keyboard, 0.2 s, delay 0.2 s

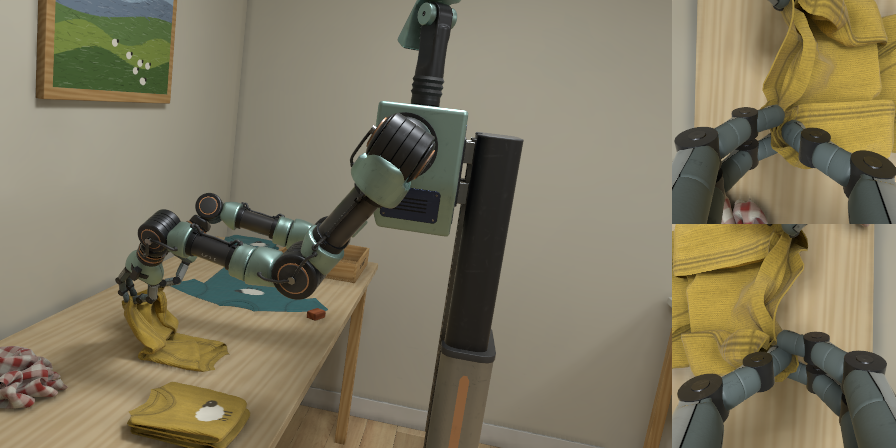R -394 506 1512, -47 82 -32, -88 -46 11, 0, tips 0 -3 142, 12 3 144, -12 5 145. L -413 507 1403, -34 82 46, 86 46 -20, 0, tips 0 7 143, 12 -8 145, -12 -7 145. Base. Camera 646, 2 19 98, 99 -12 0

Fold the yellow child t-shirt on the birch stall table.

B 24 -1 0.0
